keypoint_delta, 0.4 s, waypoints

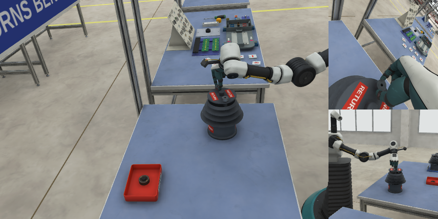R 162 699 1190, 0 100 0, -22 0 98, 11, tips 13 28 124, 15 64 125, 6 45 63, -10 42 56, -22 42 51. Base. Camera 923, -7 56 83, 99 12 0

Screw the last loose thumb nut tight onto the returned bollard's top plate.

R499500500497499511508499489t504513496i502487496m500500500r500500500l500500500 B500500500
